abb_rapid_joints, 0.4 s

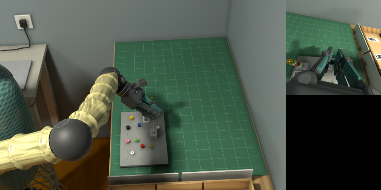R joints 118 -1 77 113 66 80 111, 605 293 153, 71 12 -69, 15 -99 -1, 15. Torso joints 493. Camera 993 -807 1315, -27 69 -67, 94 33 -4
MoveAbsJ [118.4,-0.8,77.3,112.5,66.3,79.6,110.7], vmax, fine, tool0;
g_MoveTo 14.5;
Set_torso [492.7];

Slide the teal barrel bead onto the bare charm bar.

MoveAbsJ [116.8,-1.6,75.4,112.9,64.0,79.1,112.6], vmax, fine, tool0;
g_MoveTo 10.9;
